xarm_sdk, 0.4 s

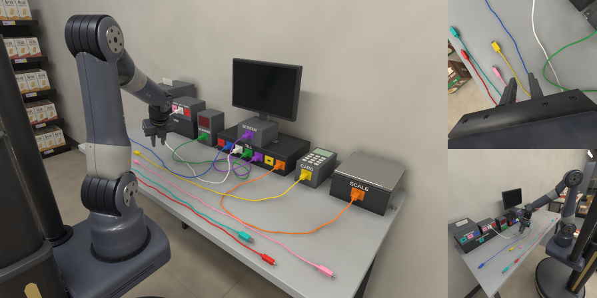R 378 244 96, 16 43 -89, 94 -35 0, 26. Base. Camera -187 -618 551, 67 60 -44, 67 -74 0
arm.set_servo_cartesian([378.0, 244.4, 96.5, 179.7, -27.2, 69.5])
arm.set_gripper_position(203)
base.move(0.0, 0.0, 0.0)

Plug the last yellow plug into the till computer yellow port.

arm.set_servo_cartesian([363.6, 344.2, 74.6, 180.2, -27.6, 84.8])
base.move(-0.1, 0.0, 0.0)
